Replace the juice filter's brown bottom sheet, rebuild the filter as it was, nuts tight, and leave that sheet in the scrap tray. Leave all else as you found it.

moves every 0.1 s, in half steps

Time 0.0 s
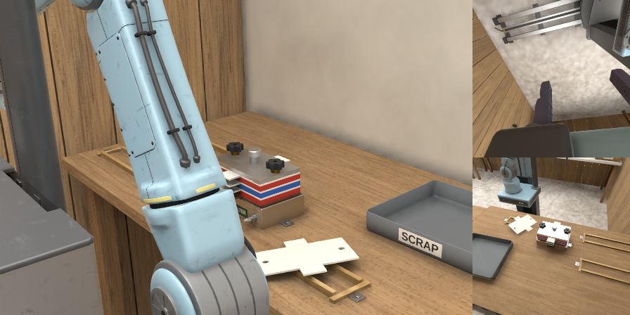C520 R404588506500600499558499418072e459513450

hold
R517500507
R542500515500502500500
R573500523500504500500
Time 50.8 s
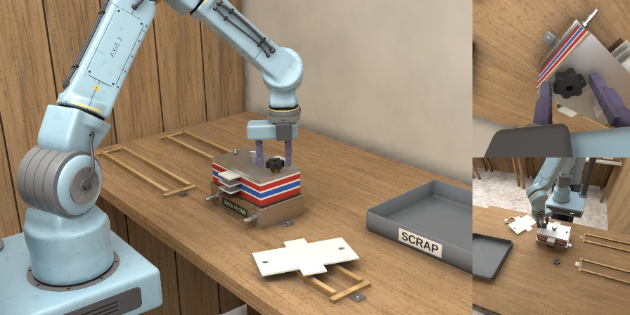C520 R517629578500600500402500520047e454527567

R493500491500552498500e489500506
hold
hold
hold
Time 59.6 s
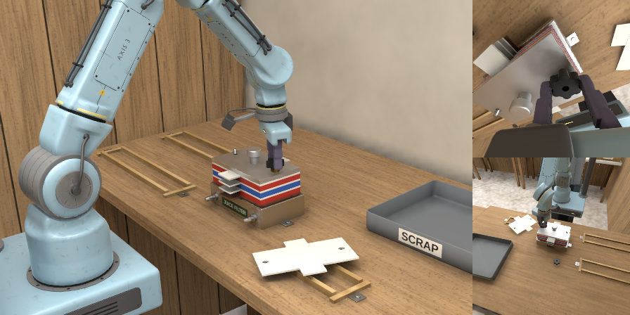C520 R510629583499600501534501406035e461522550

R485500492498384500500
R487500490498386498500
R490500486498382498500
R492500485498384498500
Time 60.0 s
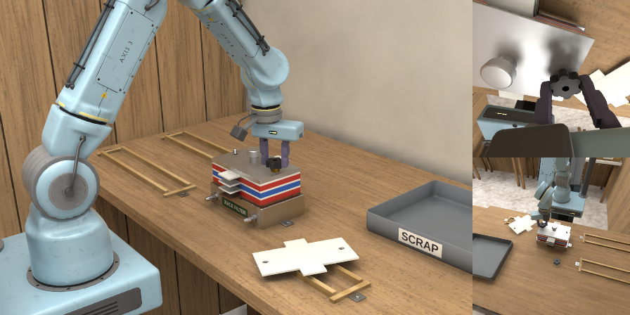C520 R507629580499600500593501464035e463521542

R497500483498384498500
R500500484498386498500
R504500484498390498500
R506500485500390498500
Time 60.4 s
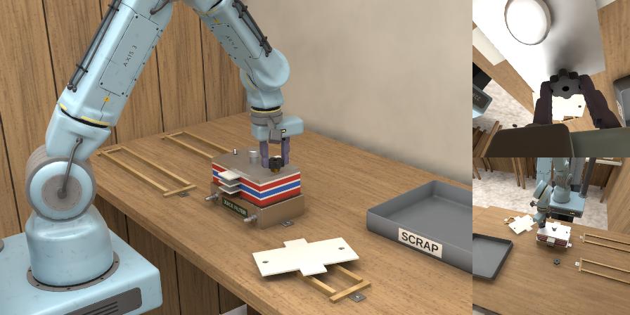C520 R508629576499600500589501546035e467521535

R510500487500388498500
R512500490500390498500
R513500492500388498500
R515500496500390498500
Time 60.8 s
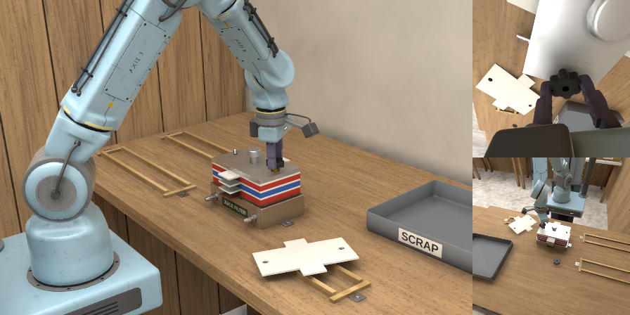C520 R510628574500600499525501597035e472523528

R514500498500402500500
R508500499500446500500
hold
hold
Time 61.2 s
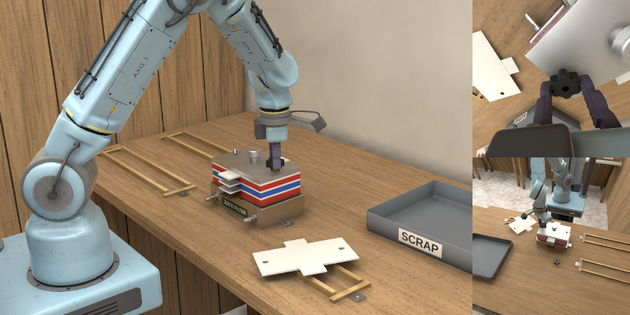C520 R512628574500600500490500600035e475524524

R499500496500504500512
R497500491500514500500
R489500490500552500500
R482500499502590498500
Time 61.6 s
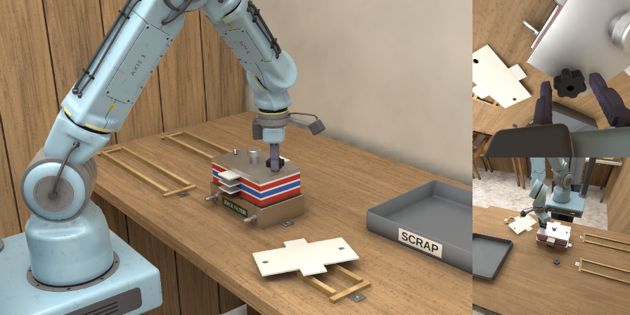C520 R510629573500600500518500598047e474523525

R481500507500606498500
R480500509500608500500
R486500514500608500500
R487500518500610500500
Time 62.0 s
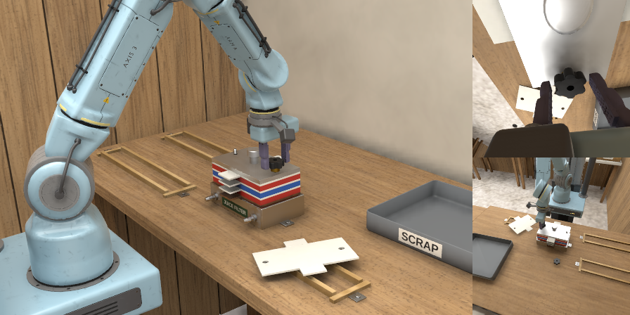C520 R507629575500600500578500563047e468521532

R491500521500608500500
R495500521500608500500
R501500522500610498500
R505500523500612498500
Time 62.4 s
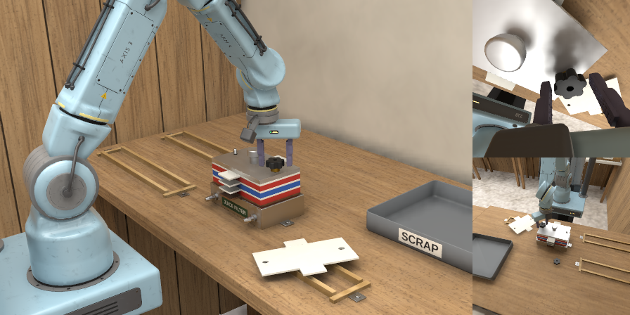C520 R506629580500600500597500475047e464520540

R509500522500616500500
R513500518502618500500
R518500515502614500500
R519500511500616500500
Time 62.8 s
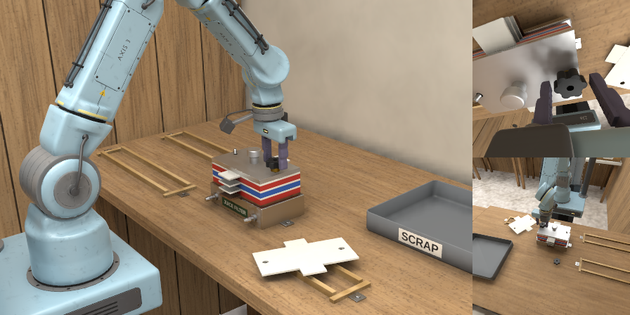C520 R508629584500600500552500415047e461521548

R521500507500614500500
R522500501500614500500
R523500495500616500500
R522500491500612500500
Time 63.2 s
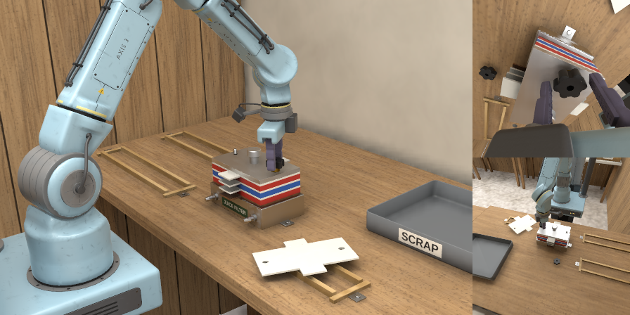C520 R513629584500600500469500405047e459524556

R520500487500614500500
R517500484500616500500
R511500481500616498500
R507500479500614498500
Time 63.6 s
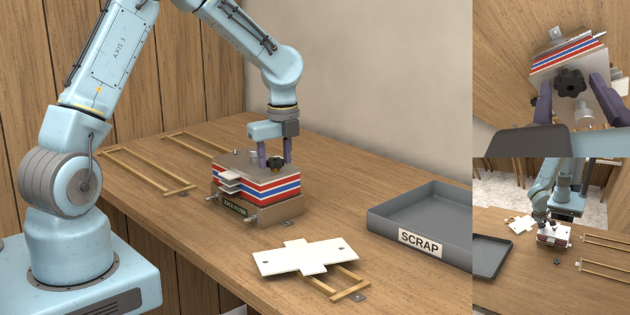C520 R517629580500600499404500472047e457526562

R501500478502614500500
R493500479502614500500
R490500486500584500500
R495500495500538500500
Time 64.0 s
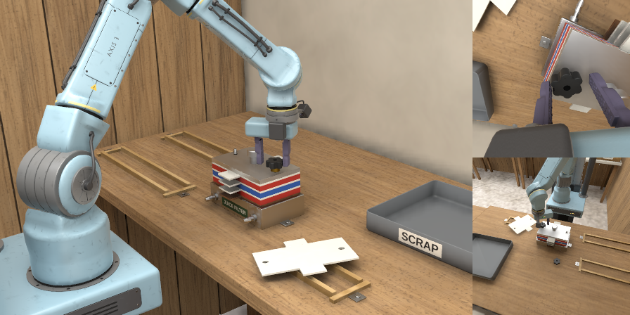C520 R516628577500600500409500541047e453527568

hold
R500500498
R498500500500498500460
R500500500500500500460
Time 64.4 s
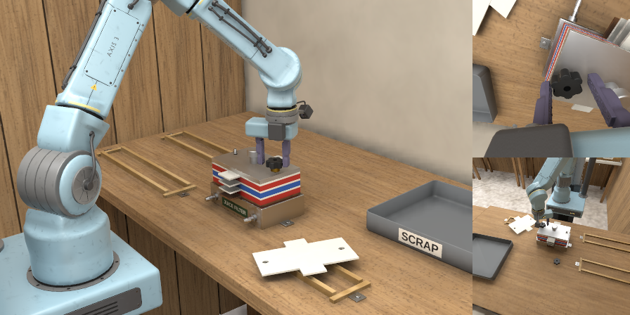C520 R516629577500600500409500542045e453527568

R500500500500500500460
R502500500500500498463
hold
hold
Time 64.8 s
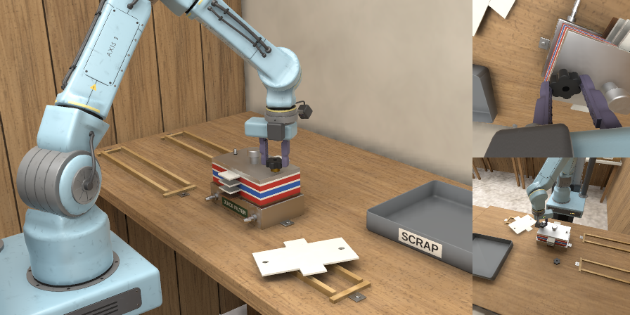C520 R516629577500600500409500542035e453527568

hold
R503500505498468500500
R504500511498422500500
R502500516500394500500
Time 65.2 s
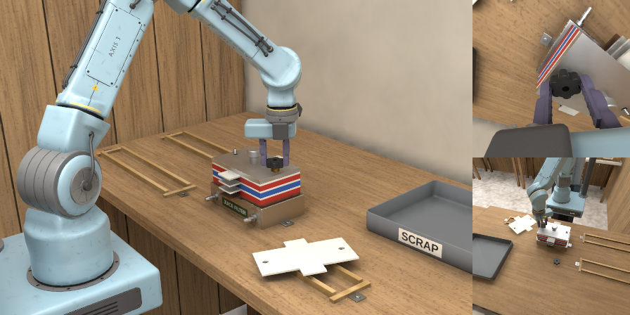C520 R516629578500600500400500506035e454526566

R499500518500384500500
R495500517498382500500
R492500515498386500500
R488500512500386500500
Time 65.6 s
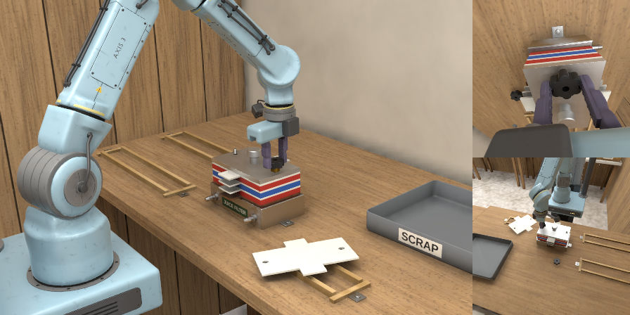C520 R515628582500600500425500434035e458524559

R486500510500386500500
R483500507498382500500
R481500503498382500500
R482500499498386500500
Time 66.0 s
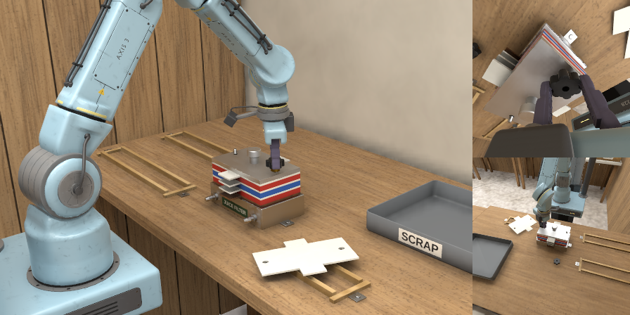C520 R511628583500600500513500401035e460522552

R483500495498386500500
R485500492498386500500
R485500490498386500500
R490500486498386500500
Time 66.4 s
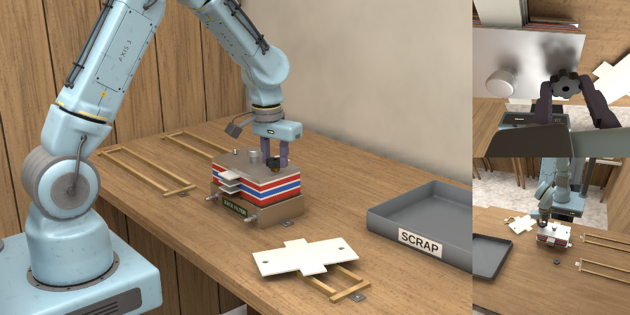C520 R508628581500600500584501445035e462521545

R492500485498384500500
R497500483498384500500
R501500482500388500500
R504500484500390498500
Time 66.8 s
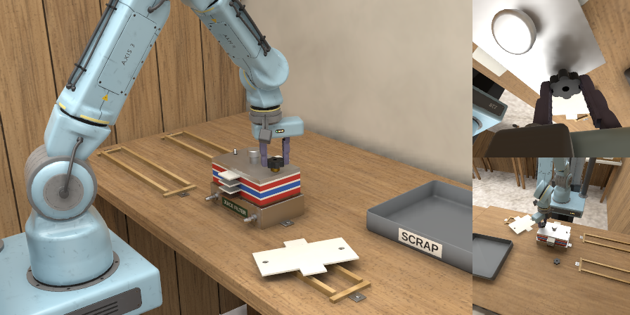C520 R507628578499600500598501517035e466520537

R506500485498390498500
R510500485500390500500
R512500488500390500500
R515500492500390498500
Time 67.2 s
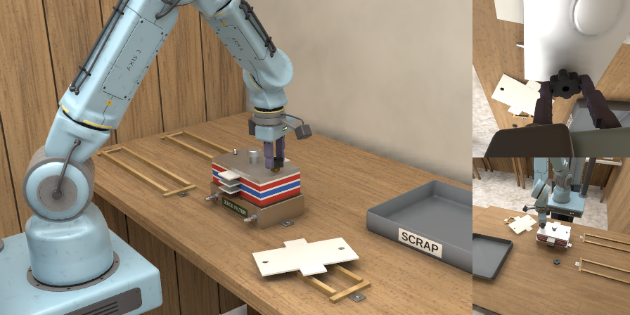C520 R509628575499600500554500584035e470522529

R517500495500390500500
R515500496500402500500
R508500499500446498500
hold
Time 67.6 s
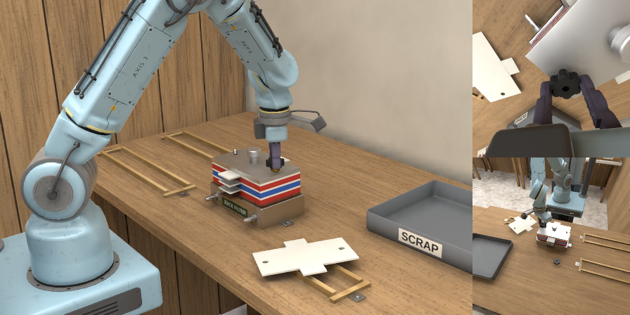C520 R512628574500600500491500600035e475524524

hold
R501500496500504500512
R499500492500514500500
R491500493500552498500
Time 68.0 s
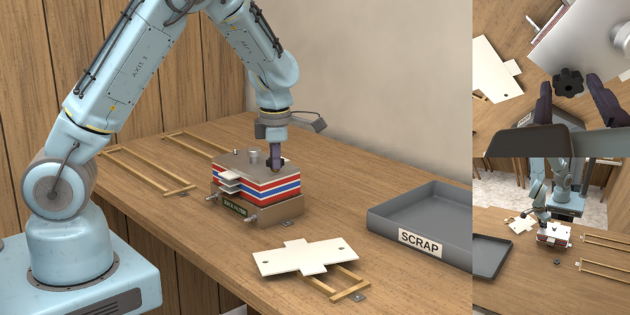C520 R512628573499600500500500600047e475524524

R482500499500588498500
R479500507500606500500
R480500509500610500500
R484500514500610500500
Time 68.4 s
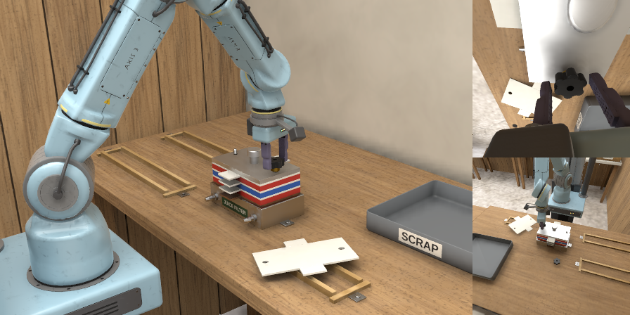C520 R507628575500600500571500571047e469521530

R487500518500610500500
R493500521500610500500
R495498521500610498500
R499498522500610500500
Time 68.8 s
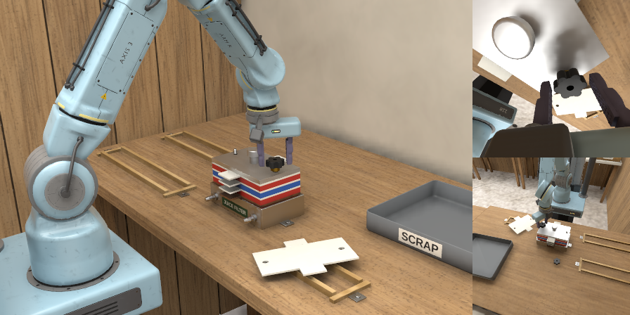C520 R506628579500600500600500496047e464520538

R505500523500612500500
R511502522500614500500
R513500518500614500500
R516500515500616500500
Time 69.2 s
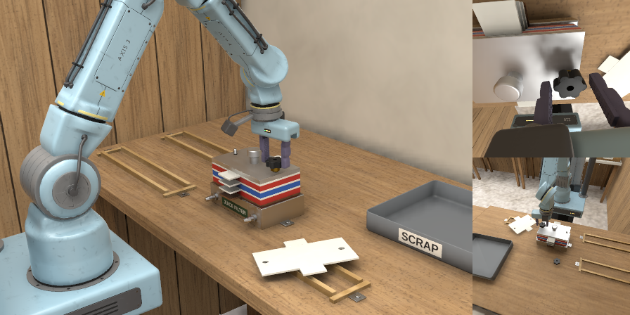C520 R508628583500600500562500421047e461521546

R519500511500614500500
R521500507500616500500
R524500502500616500500
R523500495500614500500
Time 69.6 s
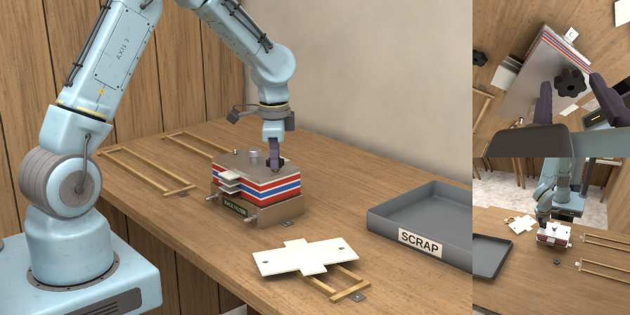C520 R513628584500600500480500402047e460523554

R522500491500614498500
R518500489500614498500e495508521
R517500484502616500500e495508521
R513500480502616500500e490508525
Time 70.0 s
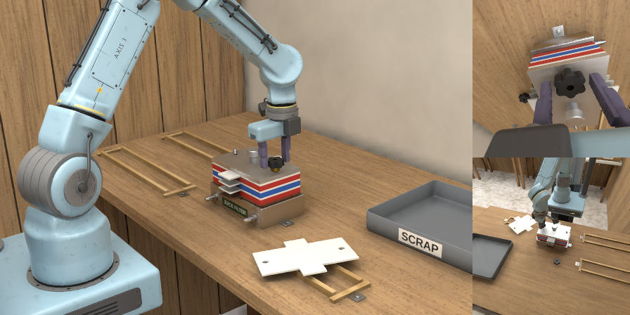C520 R517628581500600500412500453047e458525559

R507500479500614500500
R499500478500614500500
R493500479500614500500
R490500486500584500500
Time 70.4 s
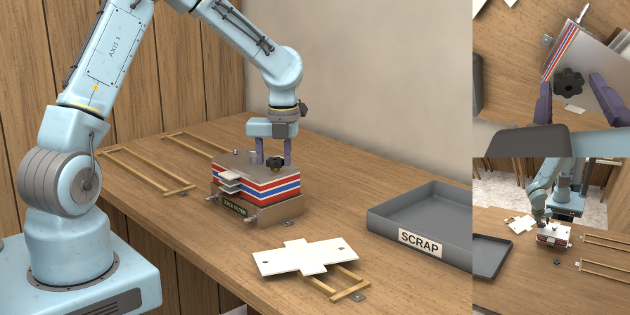C520 R517628577500600500404500526047e454527566

R495500495500536498500
hold
R500500500500500500500
hold
R500500500500500500460
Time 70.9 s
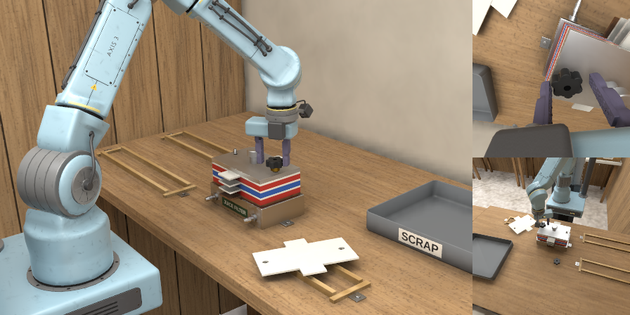C520 R516628577500600500409500542047e453527567

R500500500500500500460
R500500500500498500460
R500500500500498500460
hold
